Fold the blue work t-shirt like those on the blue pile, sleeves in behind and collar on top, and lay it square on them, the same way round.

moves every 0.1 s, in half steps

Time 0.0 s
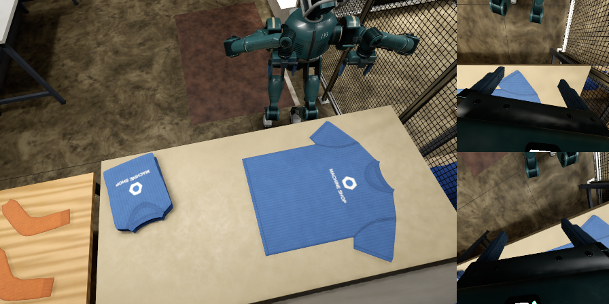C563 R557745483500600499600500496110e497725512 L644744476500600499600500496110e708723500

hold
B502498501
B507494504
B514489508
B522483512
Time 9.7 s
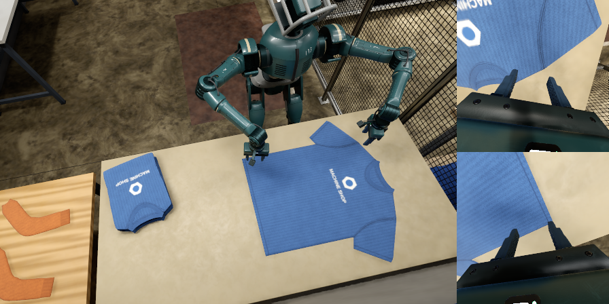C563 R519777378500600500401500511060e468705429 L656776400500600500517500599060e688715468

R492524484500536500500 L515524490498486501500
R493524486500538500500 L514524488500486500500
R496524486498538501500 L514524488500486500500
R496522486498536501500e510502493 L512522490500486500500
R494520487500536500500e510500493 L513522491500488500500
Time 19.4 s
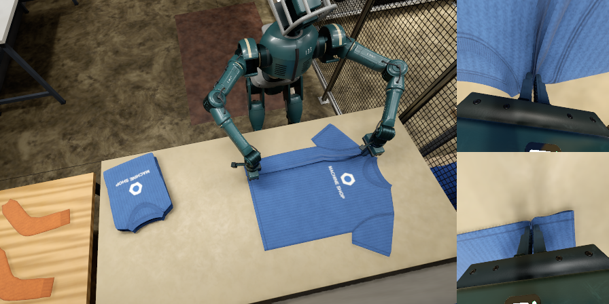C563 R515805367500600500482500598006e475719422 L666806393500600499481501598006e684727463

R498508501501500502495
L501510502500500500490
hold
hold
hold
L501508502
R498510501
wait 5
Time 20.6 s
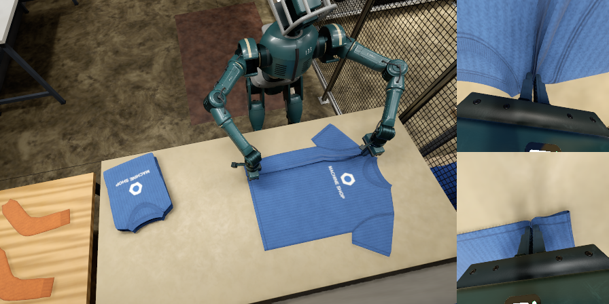C563 R515805367500600500482500598003e475719422 L666806393500600499481501598005e684727463

R497498502500500500500 L503500505503502498500
R492488503 L504488507
R494470502497500499500 L504470507500502500500
R498452504494500499500 L503452505496500501500
R499438506494500499500 L501438504494500499500
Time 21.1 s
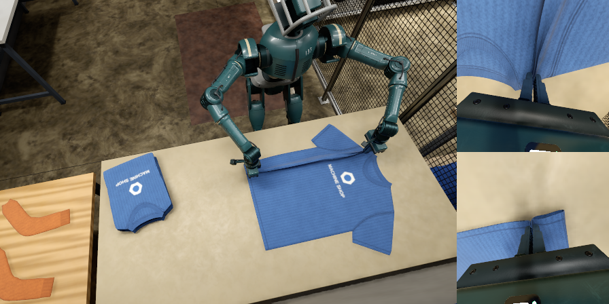C563 R514798368500600497482503598003e472716424 L667799395500600498483502598005e686725465

R497432507493500497500 L499432506493500497500
R498430508489500498500 L498428508491500497500
R498428511487500499500 L499428513486500497500
R499426513487500499500 L499428513486500497500
R499428513486500497500 L499428513486500497500
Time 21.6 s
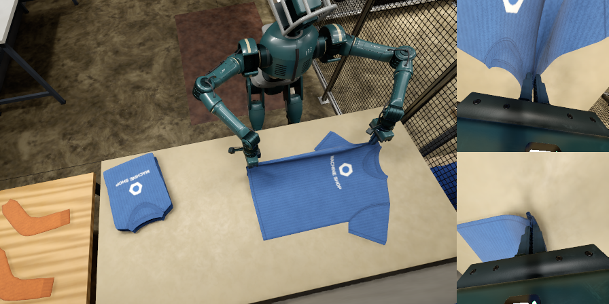C563 R514778371502599487482514597003e464707431 L666780397503599487483513598005e691718474

R498430511486500497500e471470533 L496428512486500497500e513472535
R496430512486500497500 L499428513486500497500
R497426514486500497500 L499428513486500497500
R499428513486500497500 L499430513486500497500
R498428511486500497500 L498430511486500497500
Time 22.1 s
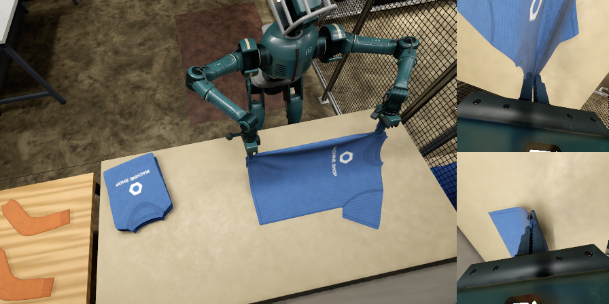C563 R513759374505596474483527595003e457701440 L666761401505596474483526595005e694712482

R498428511486500497500 L498428511484500498500
R499428513484500498500 L497428514484500498500
R499430513486500500500e485480529 L499430513487500499500
R498438511487500499500 L498438511489500498500
R498450508492500498500 L498448508491500497500
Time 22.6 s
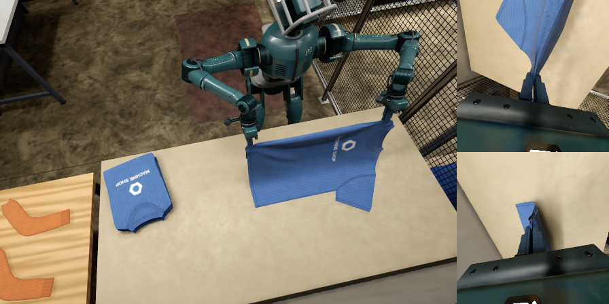C563 R512742378507592462483539591003e452698447 L665743404507593463484538591005e696709489

R499460506492500498500 L499460506492500498500
R498472504 L501472504494500499500
R499486503497500499500 L499486503
R500496500
hold
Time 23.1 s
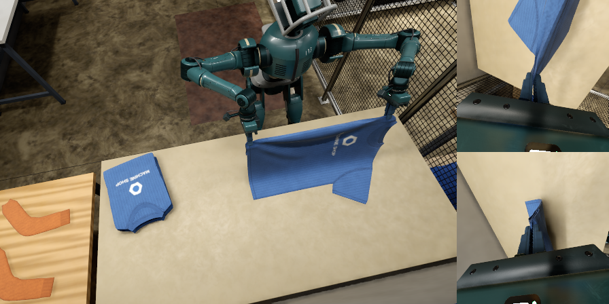C563 R512737378508591459483542589003e451697449 L665738405508591460484541590005e696708490

hold
hold
hold
hold
hold
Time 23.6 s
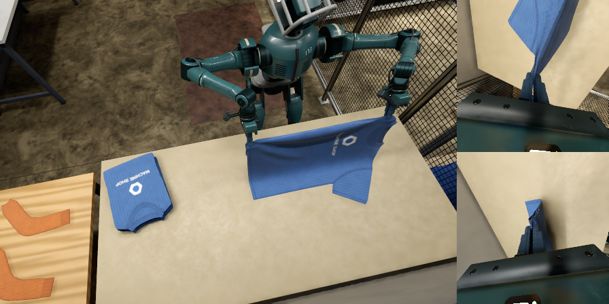C563 R512737378508591459483542589003e451697449 L665738405508591460484541590005e696708490

hold
hold
hold
hold
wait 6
R498486504497502499500 L503488508496500501500
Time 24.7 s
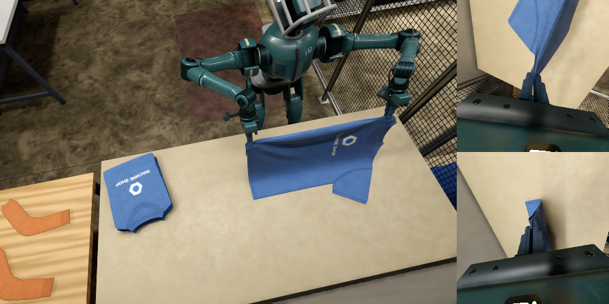C563 R512737378508591459483542589003e451697449 L665738405508591460484541590005e696708490

R497474509494502499500 L504474514493500500500
R497464517492502498500 L503464519490500499500e504492524
R494460520492500498500 L500460522492500498500
R492450524490500499500 L498452525491500497500
R494442528489500498500 L495444529489500498500
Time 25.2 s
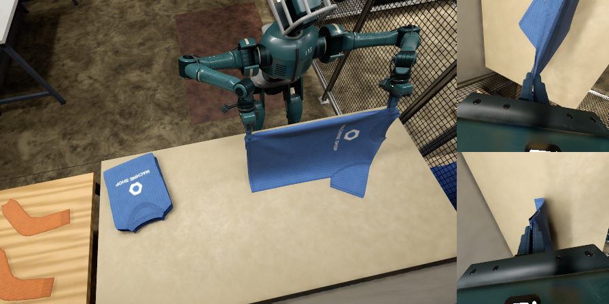C563 R511727383509588453485548586003e448697453 L665728410508588453485548587005e697707496

R495440532487500499500 L495440532487498499500
R495440532487500499500 L496438534487498499500
R495438532487500499500e492490524 L495438532489500498500
R494438530489500498500 L495440532489500498500
R494438530489502498500 L495440532488500496500
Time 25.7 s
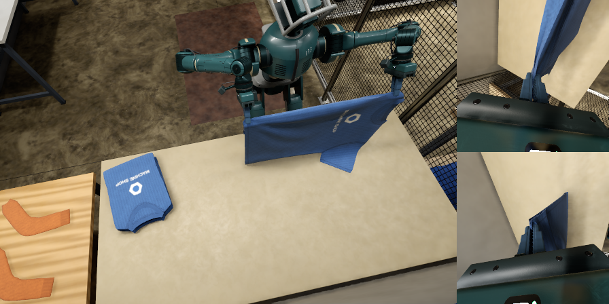C563 R509711391510582443485558580003e446696460 L663712418510582444485557581005e698705501

R495440532489500498500 L495438532486500497500
R495438532487500499500e497500509 L495438532487500499500
R494438530487500499500 L495440532489500498500
R494438528487500499500 L495438529488500496500
R495436529486500497500e499494503 L495438529488500496500e493480512
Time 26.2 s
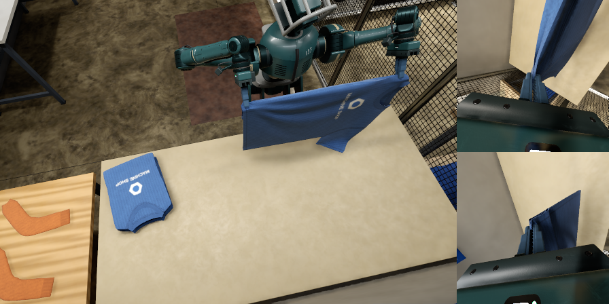C563 R508695400512575435487566574003e445695463 L662696427511575435487566574005e697703503

R494438530486500497500 L496438531487500499500
R492438529489502498500 L496438531487500499500
R495436525489502498500 L496438524489500498500
R498436518490500499500 L498436518489500498500
R498442511490500499500 L499442513492498498500
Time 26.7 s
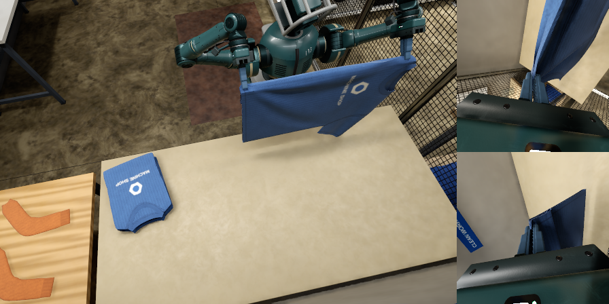C563 R507678407513568427488574566003e446691464 L660679434512567427488574566005e695697505

R499452506492500498500 L498452508492498498500
R499464503 L499464503
R498476501496500501500 L501476502496500498500
R500486500 L500488500
hold
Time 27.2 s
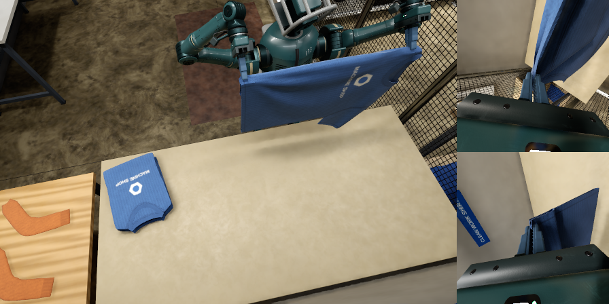C563 R507669408513564424488577563003e448687464 L660671435514564425489577563005e694693503

L500498500
hold
hold
hold
hold
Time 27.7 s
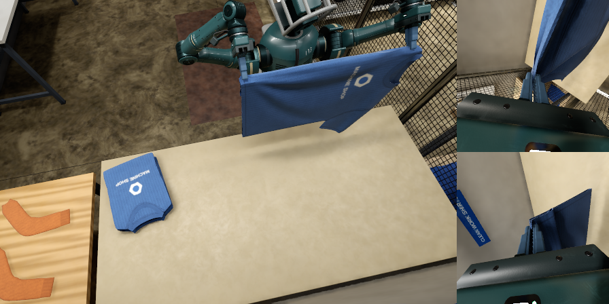C563 R507669408513564424489577563003e448687464 L660670435514564425489577563005e694693503

hold
hold
hold
hold
hold
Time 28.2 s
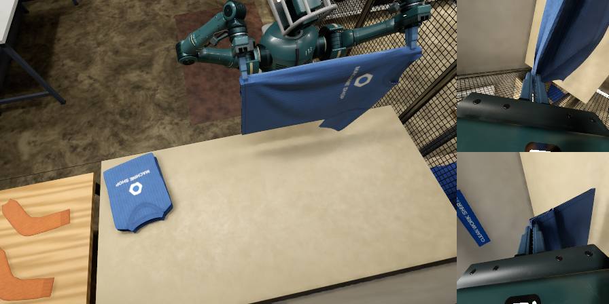C563 R507669408513564424489577563003e448687464 L660671435514564425489577563005e694693503

hold
hold
hold
hold
hold
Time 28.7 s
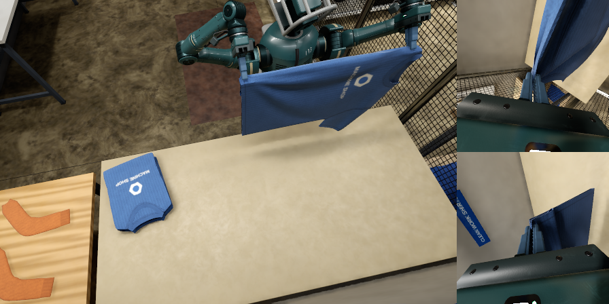C563 R507669408513564424489577563003e448687464 L660671435514564425489577563005e694693503

hold
hold
hold
hold
R499506496 L501506494
R500514488 L501514487
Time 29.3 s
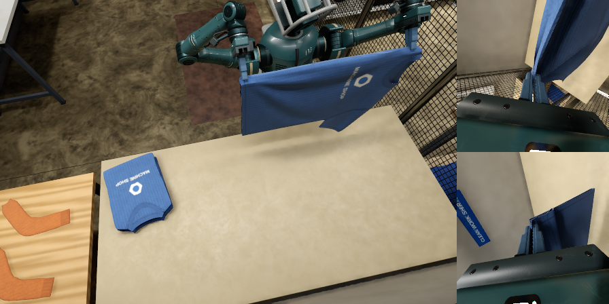C563 R507670407513564424489577563003e448688464 L660671435514564425489577563005e694693503

R500524481502500499500 L503522479
R504530476 L504528476
R505534468 L505532468e507514503
R507536460 L509534458e506514501
R509536451 L510536450
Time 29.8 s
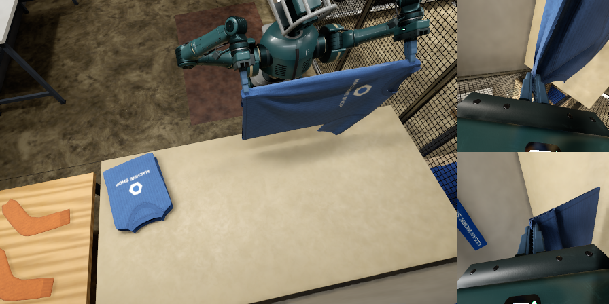C563 R508679399514565425489576564003e447691462 L662679426514564425489576563005e695696503

R510538446e501508490 L510538446
R509538444 L509536444
R507536445 L510536446
R508538447 L510538446
R509540449 L510540446
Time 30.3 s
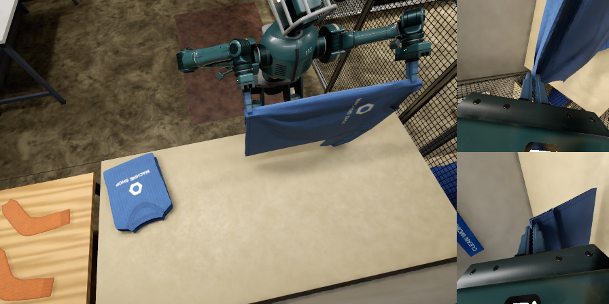C563 R511689384514565425489576564003e448693457 L664690411514565425489576564005e696699499

R509542449 L509542449
R508544450 L509542451
R508546450 L510544450500500500500
R509544451500500500500 L510542450
R509544451e511502481 L510544450
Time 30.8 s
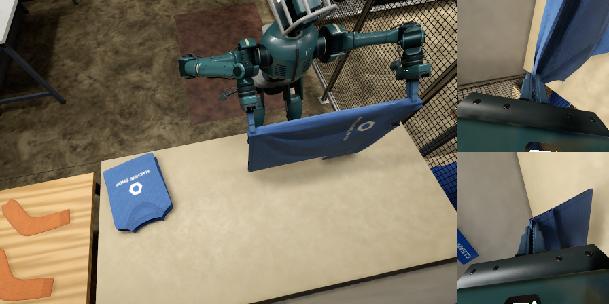C563 R513700371514565425489576564003e450696452 L667701397514565425489576564005e696702494

R509542451e512500482 L509544451500500500500
R509542451500500500500 L509544451e495502482
R508544450 L509542449
R508544450 L510540450
R509544451 L509544451501500502500
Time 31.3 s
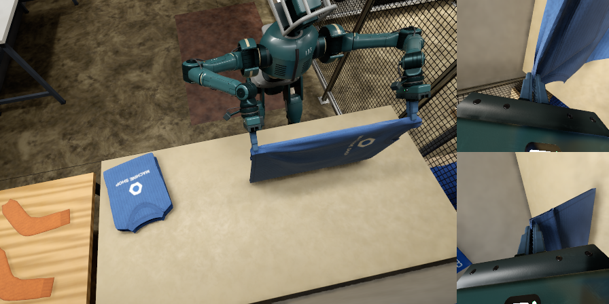C563 R516712357514566426489575565003e453697446 L669713384513565426489576564005e694704488

R507544452 L509544451
R506544451501500502500 L510542450
R508544450 L510544450
R509544451 L510544450
R509544451 L509544451
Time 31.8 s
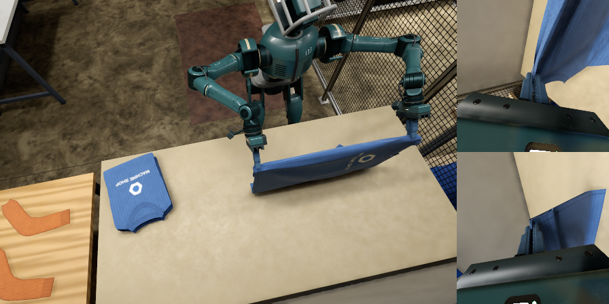C563 R518724344513567427488575565003e459700439 L672725371513566426488575565005e692707480

R509542451e526504474 L509542451500498500500
R507542452500500500500 L509540451
R508538457 L508538454500500500500
R505534463 L506534462
R504526469 L506526470
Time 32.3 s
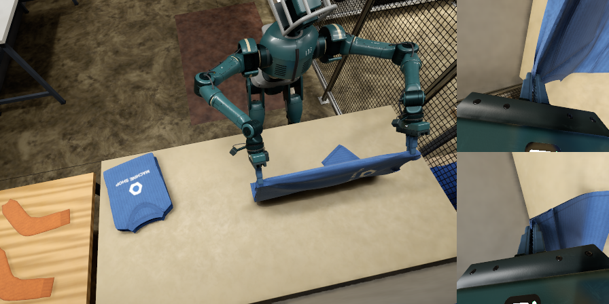C563 R520734332513567427488574566003e466702432 L674735359513567427488575565005e688709471

R504520476 L506520477
R502514484 L503514483
R502506492
L502500499
hold
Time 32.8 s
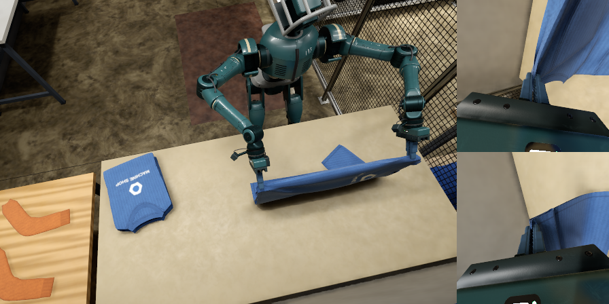C563 R521737329514567427488575566003e468703429 L674738356513566426488575565005e687711468

hold
hold
hold
hold
hold
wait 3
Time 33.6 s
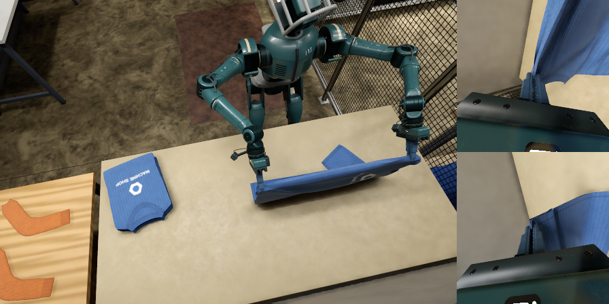C563 R521737329514567427488575566003e468703429 L674738356513566426488575565005e687711469

R498504504501500502500 L500504507502500499500
R498510511 L500512514
R496518519 L500522522503500501500
R495526525503500501500 L496528527e513502520
R495532529 L494532530
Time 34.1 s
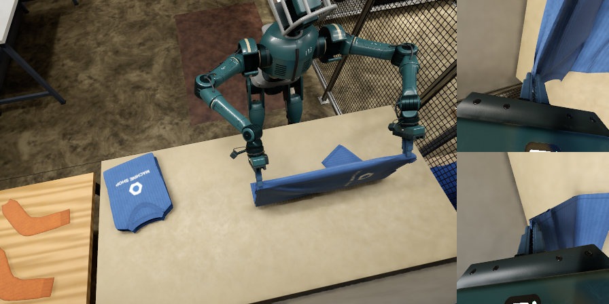C563 R520741334513568428488573567003e465704431 L674743361513568428488574567005e689711472

R493536533 L495534532502498499500
R492534536502500499500 L494534535
R494532538503500501500 L494532538503500501500
R494530538503500501500 L495530539
R495530539503500501500e480502518 L495532539503500501500
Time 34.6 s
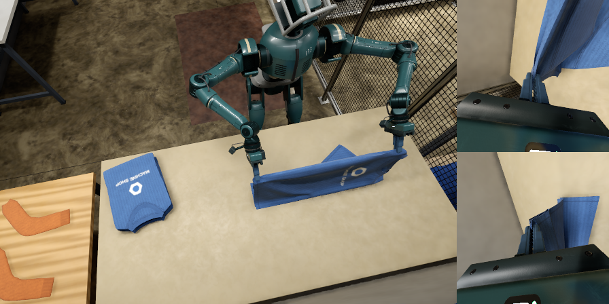C563 R518750343513569429488572568003e459708435 L672751370513569429488572568005e693714479

R492530539503500501500 L494530538504500499500
R492530539503500501500 L494530538504500499500
R492532539504500499500 L494530538503500501500
R492532536503500501500 L494532535503500501500
R493530533503502501500 L496532534
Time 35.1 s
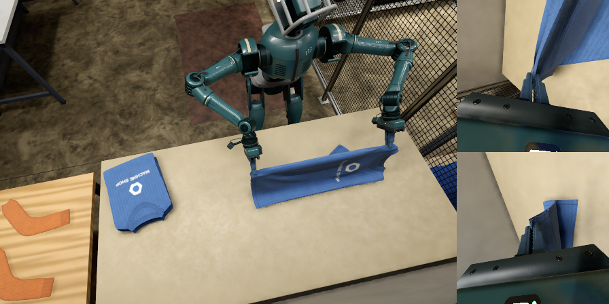C563 R516759353513571431487570570003e454710440 L670760380513571431487570570005e696717485

R495528529 L495528529503500501500
R496522524503500501500 L496520524
R497516517 L498514516
R498508508 L498508508
L499504503
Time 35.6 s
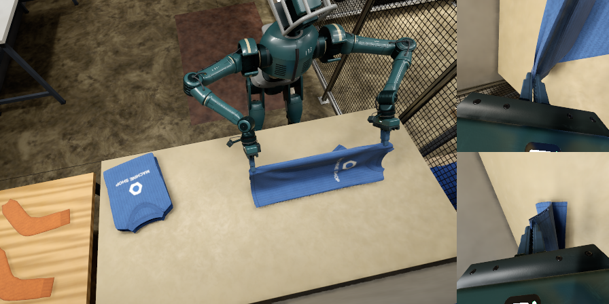C563 R515763358512572432487569571003e451712442 L669764385512572432487569571005e697719489

hold
hold
hold
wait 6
R498504504 L499504503
R498508508498500501500 L498510508
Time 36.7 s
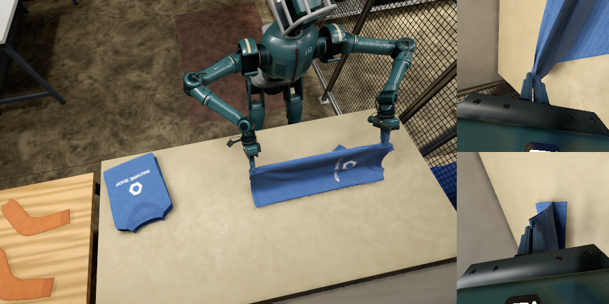C563 R515763358512572432487569571003e451712442 L669764385512572432487569571005e698719489

R497516514 L498516516
R496520519 L497520521
R494526528 L496526527
R495530532 L494530530
R495534532e487506516 L495534532
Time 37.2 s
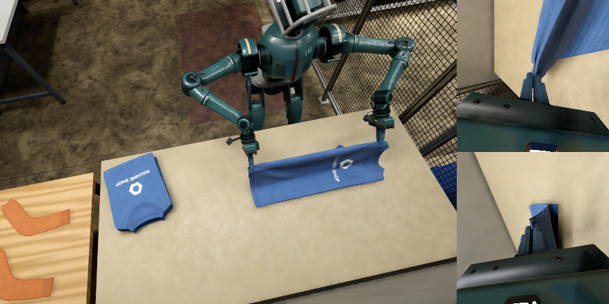C563 R514769364512572431487570571003e448716445 L668770391512572432487569571005e699722493

R494536530e487508516 L495536532e505506518
R495536529e489520512 L495538529
R494538530e489528512 L494536528
R494540530e487528516 L495538529500498500500
R494538528e488522515 L495538529
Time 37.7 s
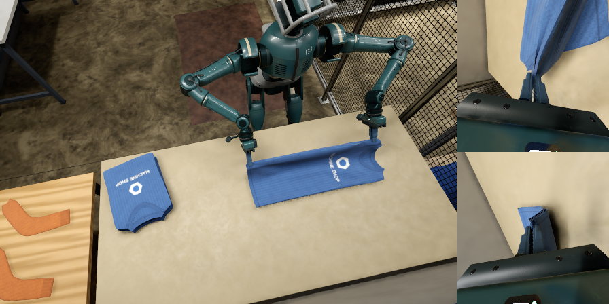C563 R513779372512572431487570571003e445720449 L666780399512572432487569571005e700723498

R495538529e488520515 L495538529
R494534530e489520517 L495536529e501504509
R495536532e492512510 L496536531e502508518
R495536532e490520518 L495532532497500499500e499508513
R495534532497498499500e488526522 L496536534e500514522
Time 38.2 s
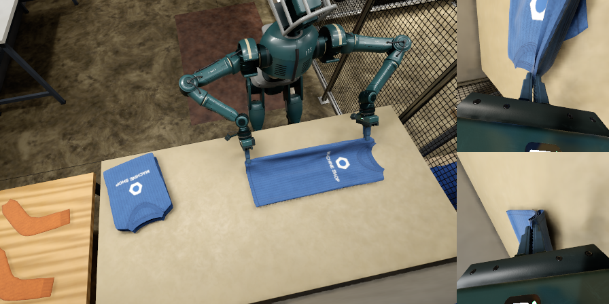C563 R512789379512572431487570570003e443726452 L665790407513572431487570570005e700726502

R491534534 L495534532e503510519
R493532533 L495534532
R496532534 L495530532499500498500
R495528529 L495528529
R493522526e495518518 L495522525
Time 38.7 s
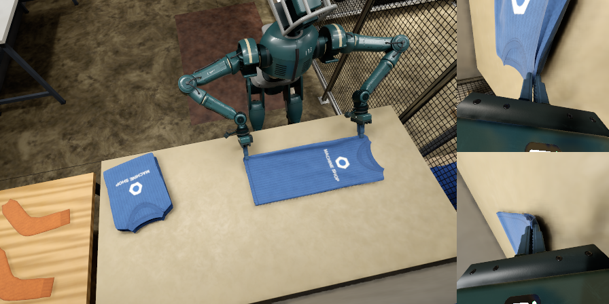C563 R510797388513571430487571569003e441729457 L664798415513571431487571570005e701729506

R494516520e493518519 L496516519e499516517
R494512513e496514512 L500512514e498522523
R499504506 L503506508
hold
hold
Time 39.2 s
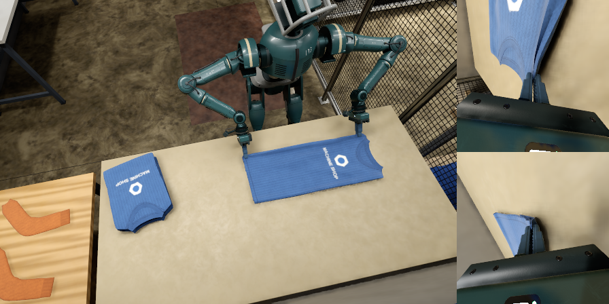C563 R509800391513571430487571570003e440732460 L663801418513571431487571570005e700732509

hold
hold
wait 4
R503502501500502500514 L496502501498500501515e497516507
R506502501500502500509 L493504500498500501507e497526509
R507502503502500499519e501510502 L496506505500500500512e497524514
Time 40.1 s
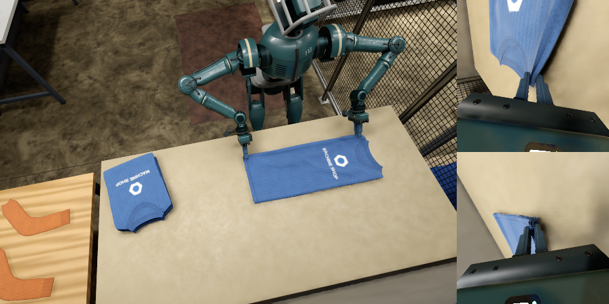C563 R510800391512571430487571570013e440733459 L662802418513571430487571569012e700735510

Le497516509
R499502503
hold
R501498502500500500503 L498498501500500500504
R499498503 L498498504
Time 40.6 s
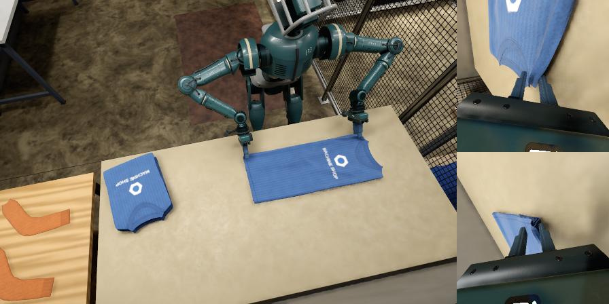C563 R510800392513571431487570570025e440734460 L662802419513571430487571569026e700736512

R499496506 L499496506
R498494511 L499494510503500501500
R497492514503500501500 L499490513
R497488517 L497486517506500501500
R499482517506500501500 L496482519506500501500
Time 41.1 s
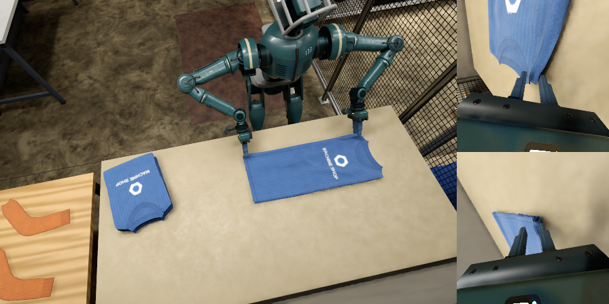C563 R510798395512572432487569571025e439732462 L661799422512572432487569571026e700734513

R496480519508502502500 L496480519508500502500
R498478518511500502505 L496478519511500502504
R498474518513500501500 L497476517513500501500
R497470514514500503505 L497472514514500503507
R498466508517500503500 L499466510517500503500
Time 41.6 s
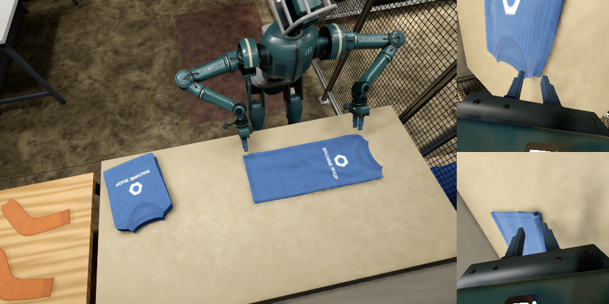C563 R509792399511579439486562578035e437730465 L661793426511579439485562577035e700730516

R498464504518500502505 L500462507518500502505
R498460501518500502500 L499460503518500502500
R500468500514500503500 L498468501514502503500
R502484499508500502500 L499484498508502502500
L502496499503500501500
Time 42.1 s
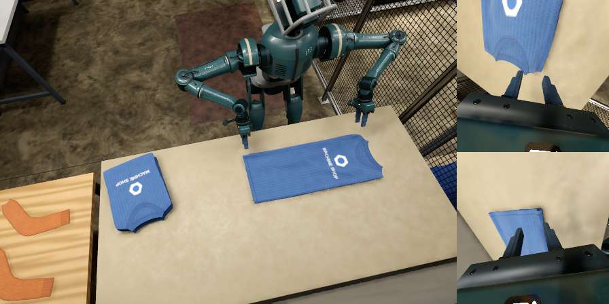C563 R509784400509586451485550585040e438728463 L660785427509586450485550585040e701729514

hold
L500502500
R502500499500500500504 L496500501500498500504
R505498497499496503500 L490498499501496502500
R511494495501494504508 L484494498502494503505
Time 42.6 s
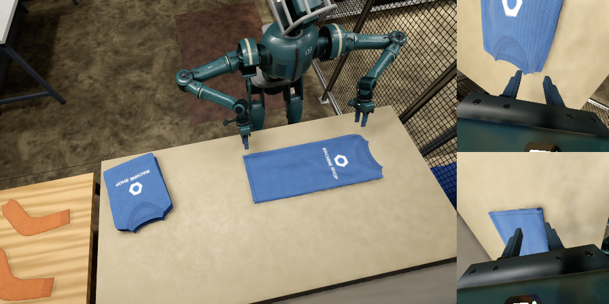C563 R509783400509587451484550585044e438728462 L660784427509587451483550585044e701730513

R516492492502492506500 L479492497503492505500
R521490489504490507505 L472488497504488507505
R523488487505486508500 L463486495504486509500
R528486484507484510504 L458486494504484509504
R532484484507482510500e526490452 L453484495507482510500
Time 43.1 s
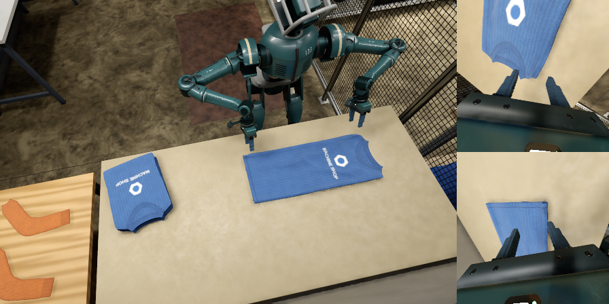C563 R515780397508589455471545585057e442728453 L652781426508589455470545584057e700735504

R536482482507480510504 L450482492508480512504
R537482480508478512500 L447482492508478512500
R539484479508478512505 L445482493508478512505
R537484480507478510500 L443484494507478510500
R537484480507478510500 L443484494508478509500
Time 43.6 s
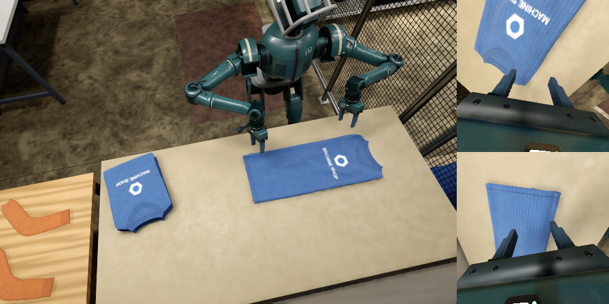C563 R525776392507593463451535580066e451726441 L637777424507592463450536579066e695742486

R537486480507478510500 L443486494509478511500
R539488479508478509500 L445488493509478511500
R539488479508478509500 L445488493507478510500e463500436
R537490480508478509500 L445490493507478507500e464486437
R537492480508478509500 L445490493508478509500e465478442
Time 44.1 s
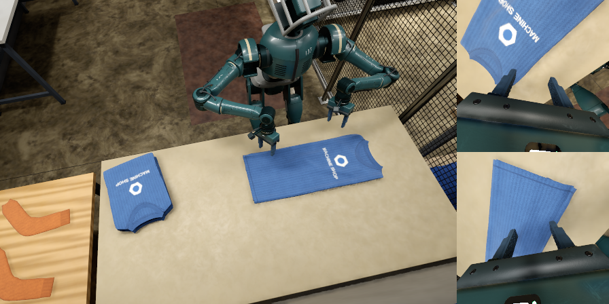C563 R535773387505596471433525570066e462724430 L622773422506596471432525569066e685744468

R537494480507476507500 L443492494508476509500e465476446
R539496479507476507500 L443494494508476509500e464472449
R537496480507478507500 L443496494507478507500e465474454
R538498482509478506500 L443496494507478507500e462478456
R537500480509476506500 L445498493509476506500e457474456
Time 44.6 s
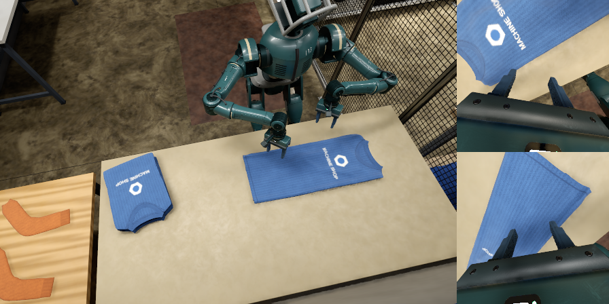C563 R545771382503598480418514555066e474722422 L607772421504598479417515554066e675737454

R537502480509476506500 L445500493509476506500e460472461
R537502480509476506500 L445500493509478506500e457470464
R539504479508476505500 L443502494509478506500e457470466
R539506479508476505500 L443504494509476506500e456478469
R537506480508476505500 L443504494509476506500
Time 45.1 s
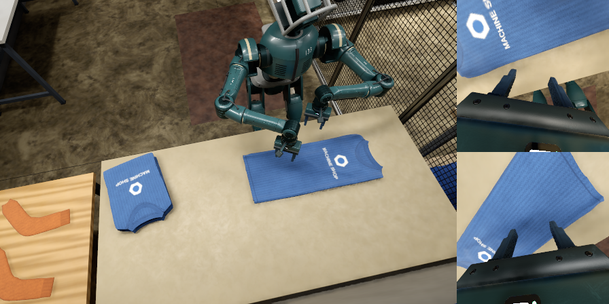C563 R555772376502599488407506536066e487722417 L593772419503599488407507536066e663730444

R538506482509478503500 L445506493508476505500
R537506483508478502500 L446506494508478505500
R534506483507480503500 L451506494508480505500
R530506483507482503500 L456504495507482503500
R527506487506484501500 L462504496506484501500
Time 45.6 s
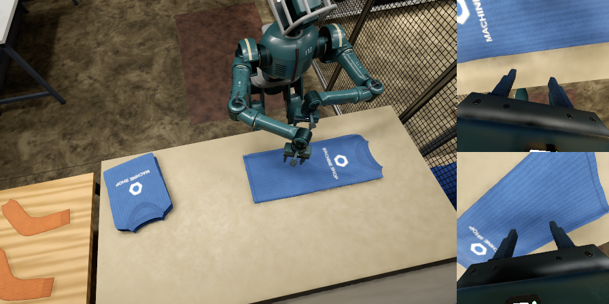C563 R565774372500600496402501518066e501723414 L579774417501600496401501517066e651731438

R521506489504486499500 L469504496506486501500
R516504492503488501500 L476504496504488502500
R513502494503492501500 L482504498503492501500
R509502496501496502500 L487502499503496501500
R505500497500498500500
